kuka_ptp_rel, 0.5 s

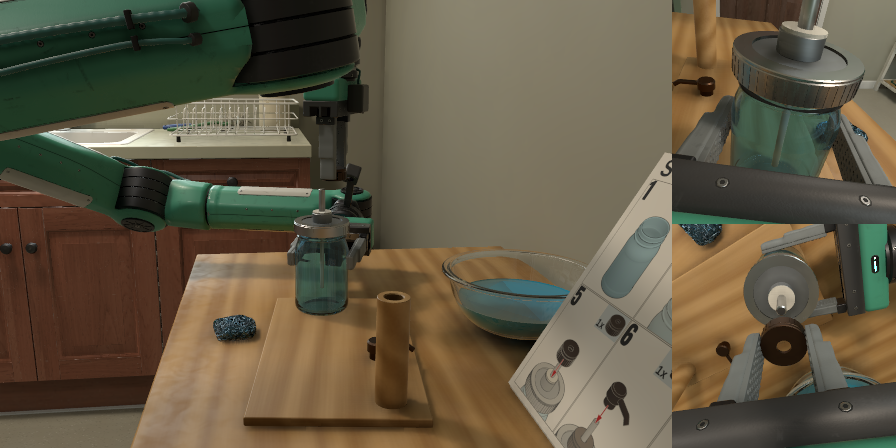R joints 101 17 -89 80 -80 96 -74, 638 -31 217, 0 0 -100, 68 74 0, 34. L joints 61 12 -58 50 136 -97 88, 626 -19 86, -61 -79 -11, -79 61 0, 76. Torso joints 528. Base. Camera 295 -799 343, 40 89 -24, 91 -41 1

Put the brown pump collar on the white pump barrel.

R: PTP_REL {A1 -0.50, A2 -0.33, A3 -0.17, A4 1.50, A5 -0.25, A6 -0.68, A7 1.74}
R: GRIP(0.0)
L: GRIP(65.7)
